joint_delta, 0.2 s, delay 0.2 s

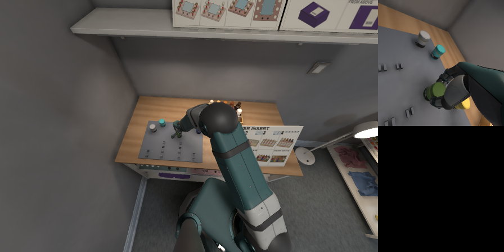R joints -63 52 101 -4 -1, 311 525 64, -3 -9 -100, 44 89 -9, 36, tips 15 21 125, 23 72 125, 6 72 126. Torso joints 713. Base. Head 35 58. Camera -4 213 850, 43 30 -85, 58 -82 0

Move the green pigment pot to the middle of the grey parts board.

R500502498501500507t500495500i500504500m500504500 B500500500
